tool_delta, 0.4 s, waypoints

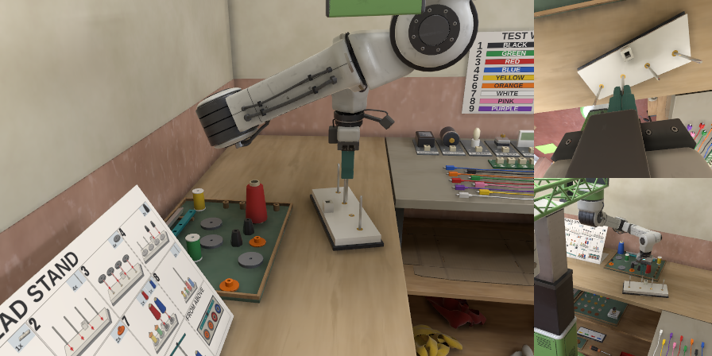R 179 403 1002, 0 100 0, 17 0 99, 5. Base. Camera 548, -2 38 93, 100 4 0

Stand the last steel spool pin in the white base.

R487498514500500500495 B500500500
